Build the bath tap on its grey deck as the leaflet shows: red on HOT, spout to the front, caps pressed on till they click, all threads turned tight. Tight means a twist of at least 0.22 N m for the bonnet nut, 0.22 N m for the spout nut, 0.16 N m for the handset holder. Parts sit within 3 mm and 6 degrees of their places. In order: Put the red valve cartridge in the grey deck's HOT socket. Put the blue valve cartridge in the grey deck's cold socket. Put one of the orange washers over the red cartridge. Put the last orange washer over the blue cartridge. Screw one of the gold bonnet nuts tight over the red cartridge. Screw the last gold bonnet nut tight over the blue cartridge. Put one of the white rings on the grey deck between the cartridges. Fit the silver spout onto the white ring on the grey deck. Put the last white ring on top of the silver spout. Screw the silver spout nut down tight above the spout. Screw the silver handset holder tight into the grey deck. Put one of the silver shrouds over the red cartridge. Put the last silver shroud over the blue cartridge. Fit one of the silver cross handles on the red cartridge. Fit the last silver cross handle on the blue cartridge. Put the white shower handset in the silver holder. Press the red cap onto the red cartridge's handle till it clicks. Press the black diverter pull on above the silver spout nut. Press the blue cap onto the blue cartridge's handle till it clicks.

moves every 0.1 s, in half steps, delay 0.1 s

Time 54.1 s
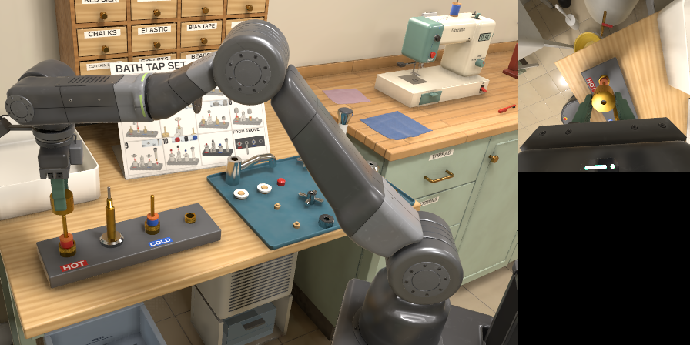C531 R421649459500600500478500598040e505562432

hold
hold
R503518499
R503538499
R500546500
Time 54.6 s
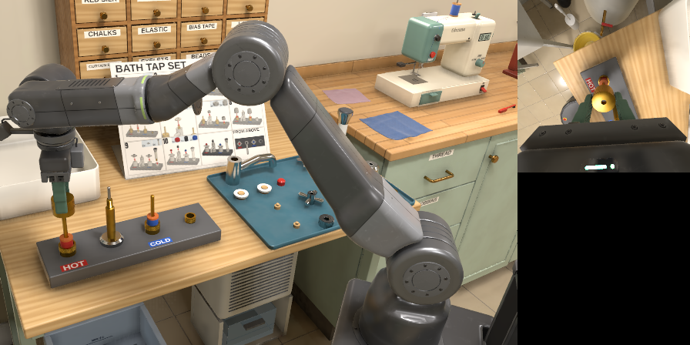C531 R421652459500600500478500598040e505562432

R500542500
R503540499
R503538499
R503542499
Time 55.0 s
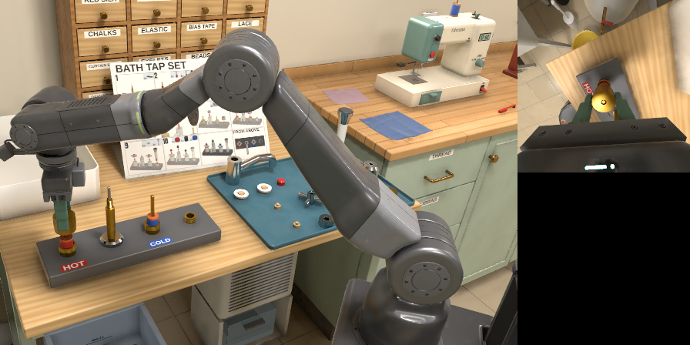C531 R421662459500600500478500598040e502566432

R503546499
R502538501
R502522501
R503508499
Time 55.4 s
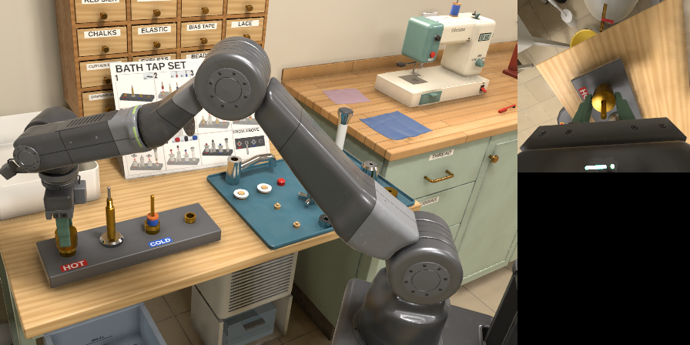C531 R421671459500600500478500598040e499569433

hold
hold
R503500499500544500500
R503500499500590500500
